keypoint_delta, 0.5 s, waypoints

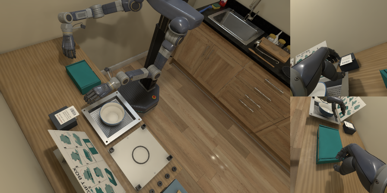R -317 902 886, 9 100 4, 13 2 -99, 20, tips 15 29 124, 21 64 125, 4 65 125, -12 65 122, -27 67 109. L -155 904 547, -59 74 -32, 46 64 62, 46, tips 15 -16 125, 21 -77 125, 4 -78 125, -13 -79 122, -27 -80 109. Base. Camera 1814, 17 82 55, 98 -21 0

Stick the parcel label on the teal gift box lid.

R478500486500499502502500511t500500500i500500500m500500500l500500500 L441526473523501458508486474t500500500i500500500m500500500r500500500l500500500 B500500500
